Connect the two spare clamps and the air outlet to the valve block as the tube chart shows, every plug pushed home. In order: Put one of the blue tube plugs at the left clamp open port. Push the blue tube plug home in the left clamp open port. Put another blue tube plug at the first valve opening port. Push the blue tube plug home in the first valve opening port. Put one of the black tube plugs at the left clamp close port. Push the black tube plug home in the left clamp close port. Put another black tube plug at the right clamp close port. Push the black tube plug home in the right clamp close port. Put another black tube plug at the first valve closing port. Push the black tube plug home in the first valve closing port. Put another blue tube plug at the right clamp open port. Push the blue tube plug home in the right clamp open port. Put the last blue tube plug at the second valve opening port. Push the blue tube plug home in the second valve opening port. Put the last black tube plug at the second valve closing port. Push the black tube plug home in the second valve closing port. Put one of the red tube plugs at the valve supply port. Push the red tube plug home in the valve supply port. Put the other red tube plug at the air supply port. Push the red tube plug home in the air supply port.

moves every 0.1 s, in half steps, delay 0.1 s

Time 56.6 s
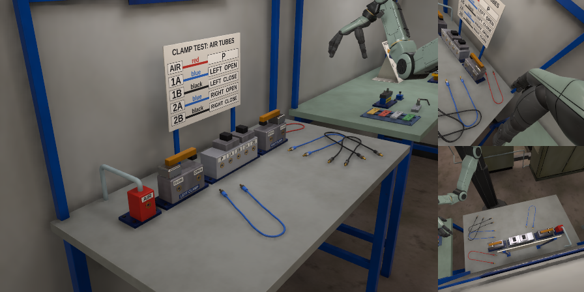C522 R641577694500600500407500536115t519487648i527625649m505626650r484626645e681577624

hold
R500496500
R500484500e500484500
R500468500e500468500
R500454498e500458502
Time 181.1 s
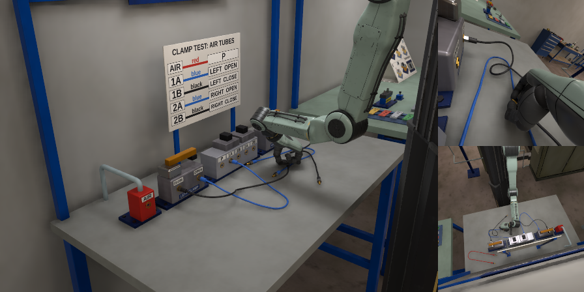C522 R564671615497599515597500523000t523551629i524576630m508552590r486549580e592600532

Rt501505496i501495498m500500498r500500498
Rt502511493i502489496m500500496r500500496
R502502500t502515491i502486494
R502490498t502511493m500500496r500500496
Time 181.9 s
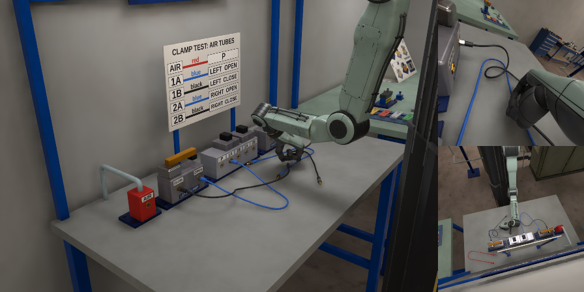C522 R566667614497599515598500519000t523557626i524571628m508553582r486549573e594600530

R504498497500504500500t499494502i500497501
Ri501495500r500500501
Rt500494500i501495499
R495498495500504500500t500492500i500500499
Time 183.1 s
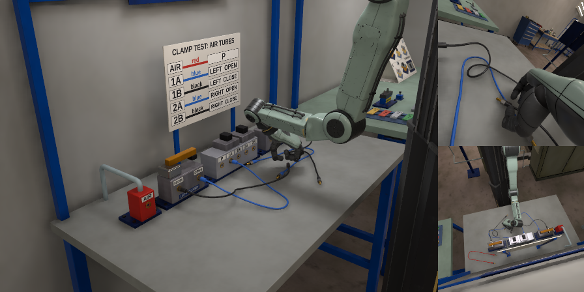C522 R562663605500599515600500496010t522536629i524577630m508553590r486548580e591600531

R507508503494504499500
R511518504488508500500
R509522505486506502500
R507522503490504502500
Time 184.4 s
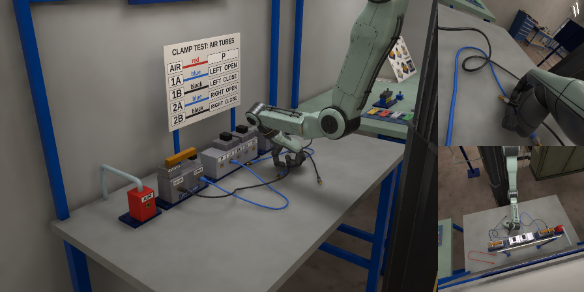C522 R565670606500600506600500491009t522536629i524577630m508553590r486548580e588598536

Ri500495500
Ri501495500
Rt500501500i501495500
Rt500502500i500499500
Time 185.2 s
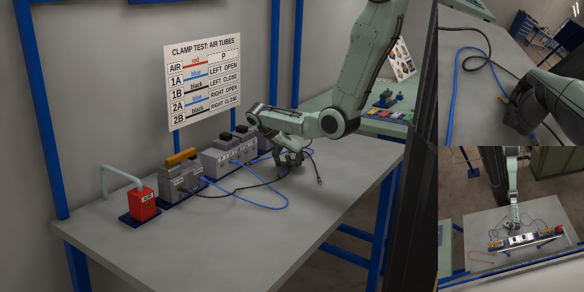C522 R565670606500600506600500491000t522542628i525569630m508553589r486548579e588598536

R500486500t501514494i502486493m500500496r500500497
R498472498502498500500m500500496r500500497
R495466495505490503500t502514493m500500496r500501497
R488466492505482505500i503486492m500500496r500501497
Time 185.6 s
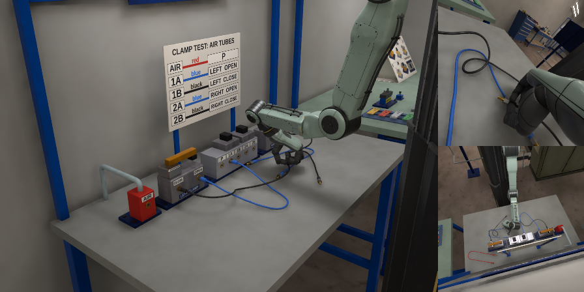C522 R564666606500600506600500491000t522543628i524568630m508553583r487548573e589599536

R475468486505472507500
R464474480505466507500m500500497r500501497
R458482477503464508500
R453488475504464510500m500501497r500501498
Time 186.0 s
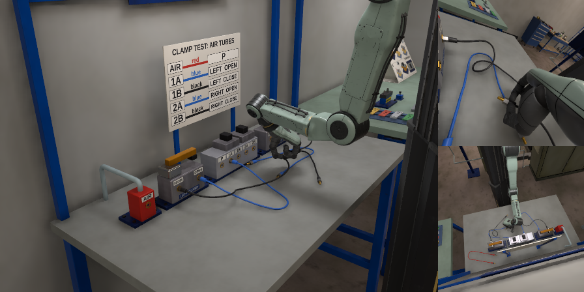C522 R559659603493599509599505511000t522543628i525568630m508553578r486550570e593600528

R453494475502464512500
R453496475502464512500t502514493r500501499
R455494475502464510500
R455494475500464510500
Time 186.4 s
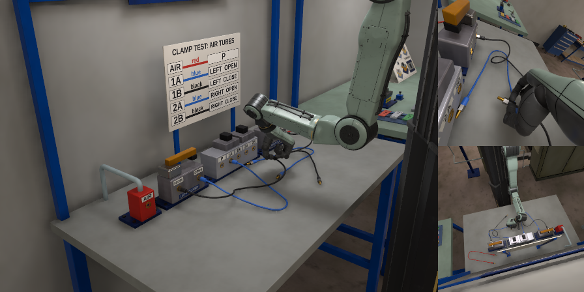C522 R548658597484598508592512538000t522543628i526568630m508554576r486551568e598601522

R454496477500464512500
R456496477500466512500
R464496480500472510500
R471496487499478508500
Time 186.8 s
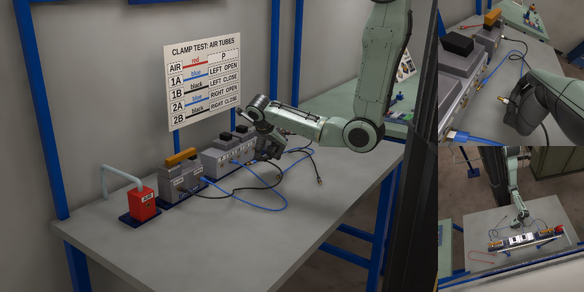C522 R538656592475597503577518562000t522543628i526568630m508554576r486551568e602602519

R485500492499488504500
hold
R500500500
R500498500500500502500
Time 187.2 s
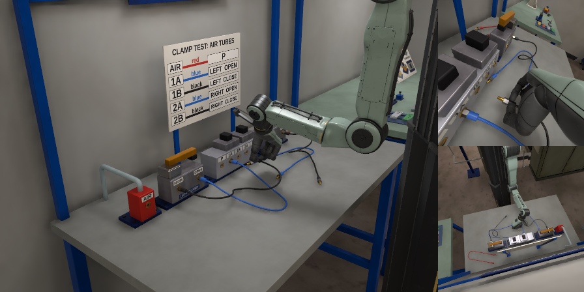C522 R534656589471596499569521569000t522543628i526568630m508554576r486551568e603602518

hold
R498500502
R489504510
R479508518498498498500
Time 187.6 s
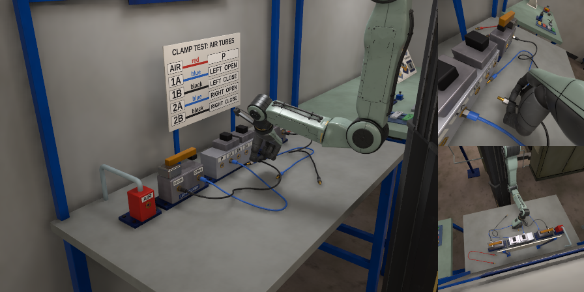C522 R533656589471596500569522569000t522543628i526568630m508554576r486551568e603602518

R471508523
R468506528500498498500
R473504523
R480500515
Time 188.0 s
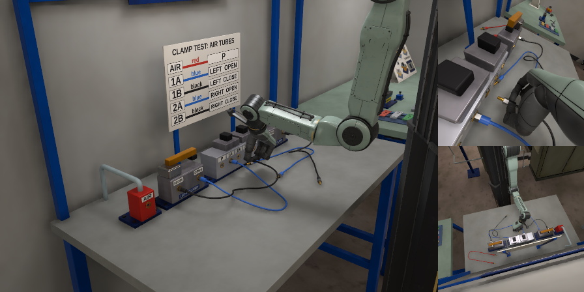C522 R528658594472596498568521570000t522543628i526568630m508554576r486551568e597601522

R486498512
R487500510
R487500508
R489498510
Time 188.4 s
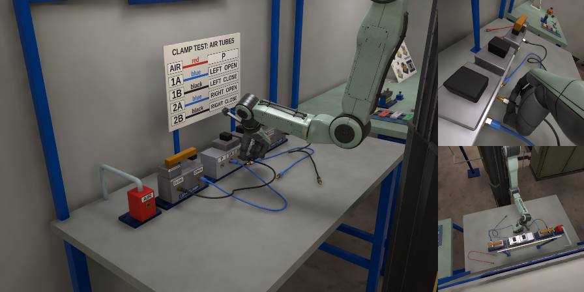C522 R524658597472596498568521570000t522543628i526568630m508554576r486551568e593601525

R489500510
R489500508
R491498508t504514493
hold
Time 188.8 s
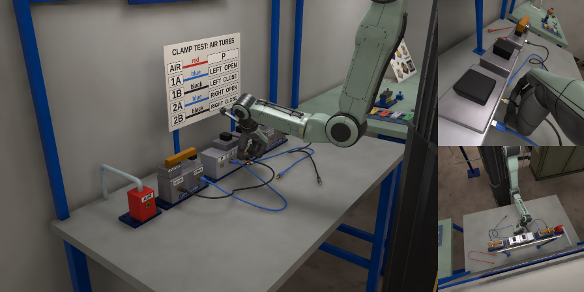C522 R522658599472596498568521570000t522543628i526568630m508554576r486551568e591600527

hold
hold
R498500500t503511495i501489494
R500502500t501504498i500496498
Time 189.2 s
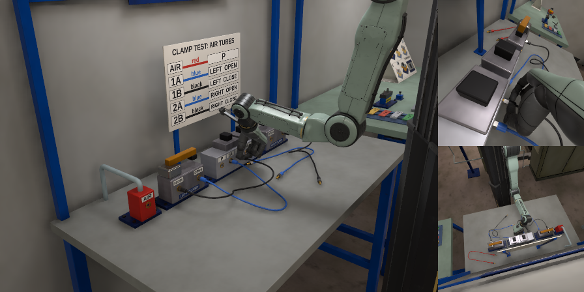C522 R522658599472596498568521570000t522543628i526568630m508554576r486551568e590600527

R507504495t500499500i501500500
R514508489500502498500i501501500
R519508483t499499500
R521506482500502498500i500501500
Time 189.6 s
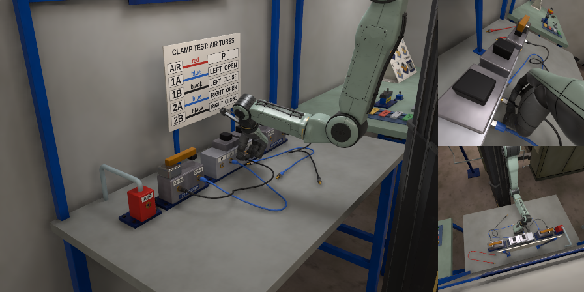C522 R522658599472596498568521570001t523541628i525568631m508554576r486551568e591600526

R514504489t500499500i500501500
Ri499503500m500499503r500499502
R498500500t500501500m500499507r500499506
Rt500501500m500500507r500497508
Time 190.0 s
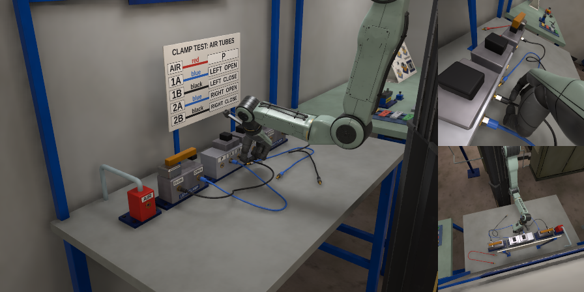C522 R526659596473596499569520569003t522540628i525571631m508553576r486551568e594601524

Rt500502501i499498500m500500511r500498510
Rt500505501i500495500
hold
R498500500t500504500i501495500
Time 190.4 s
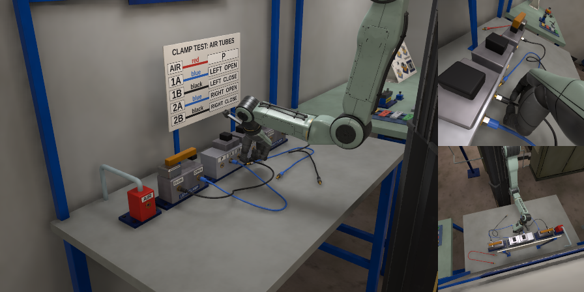C522 R525659596473596499569520569000t522542629i524570631m508552588r487548579e594601524

Rt500504499i500495500
Ri500495500
Rt500500499i500499499
Rt501509495i502491495m500500498r500500498
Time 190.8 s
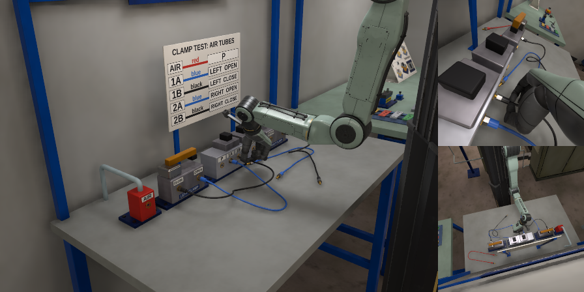C522 R525659596473596499569520569000t522544630i525566632m508553590r486548580e594601524

Rt503517490i504484490m500499496r500500496
Rt504523486i505479486
Rt503518490i504483490m500500496r500500496
R498500502t502514493i503488493m500500496r500500497
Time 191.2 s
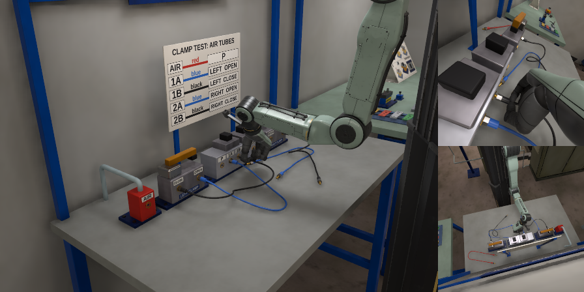C522 R525659596473596499569520569000t523546628i525564630m508552586r487548576e594601524

R496500503t501512494i502489494m500500496r500500497
R495498505t501511495i502490495m500500496r500501497
R491496508t502513493i503488493m500500496r500501497
R486496511t502516491i503486491m500500496r500501497
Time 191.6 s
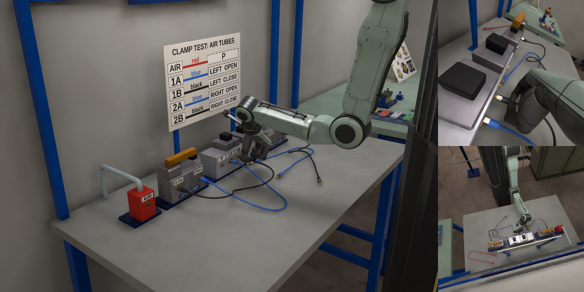C522 R525659597473596499569520569000t522546629i525565631m508552581r486549572e593601525

R482498513t503518490i504484490m500500497r500501497
R480498513t503520488i504482488m500501498r500501497
R480496515t504521487i505480487m500501498r500501498
R480498515m500502499r500502499
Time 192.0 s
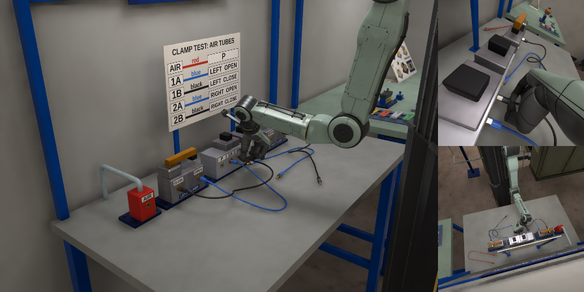C522 R524659597473596499569520569000t522547629i525565630m508553577r486550568e592600526

R486500512i504480487m500501499
hold
R486500514
hold
hold
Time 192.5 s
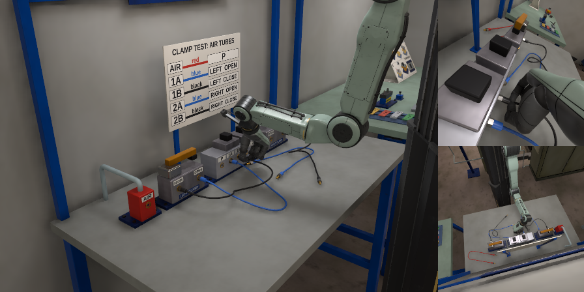C522 R524659598473596499569520569000t522547628i525564630m508554576r486552568e591600526

R491498508
R496498503
R502500500
R505500495
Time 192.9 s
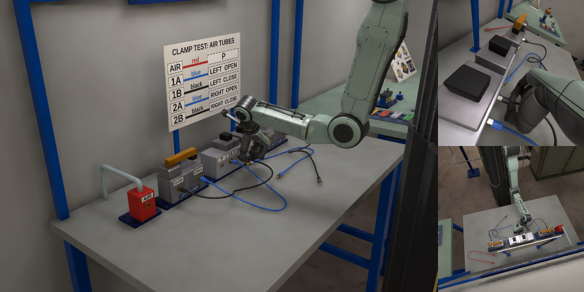C522 R524659597473596499569520569000t522547628i525564630m508554576r486552568e592600525

R505500495
hold
hold
R502500500t503518489i503483489m500500501r500499501
R498500502t501509495i501493495m500499506r500498505
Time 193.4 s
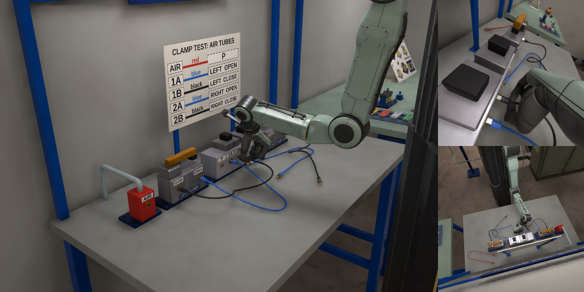C522 R524659597473596499569520569000t522547628i526564630m508554576r486552568e593601525

R500498500t500497499i499505499m500499510r500499507
R502494498t500493500i499509500m500501509r500497509
R506484497t501492501i499510501m500500504r500498508
R508472499502498500500t500494501m500500503
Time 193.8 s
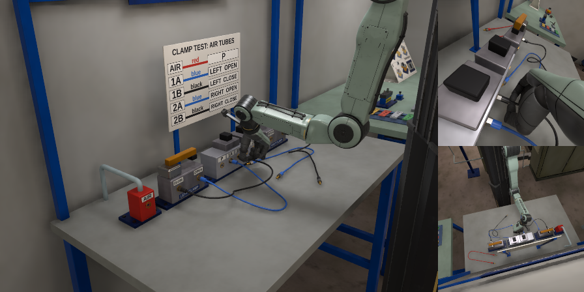C522 R524658597473596499569520569000t522543628i525569630m508553585r487550575e592601525

R518462513504496499500t500498500i500502500m500499504r500500502
R532460531508494499500i500499500
R546474555512492500500t500501500
R555492576514490500500
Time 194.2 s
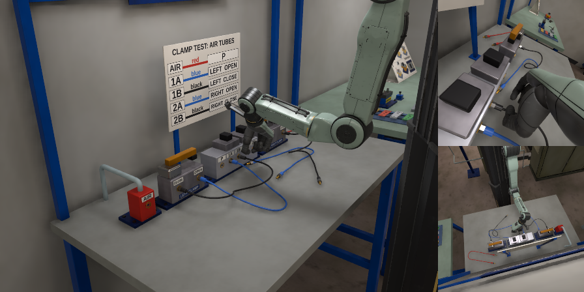C522 R528651600474596501567518572006t522538628i524575630m508553589r487548580e595601524

R561506585516488499500
R559514586516488501500
R556526578518490501500
R550538571518490501500
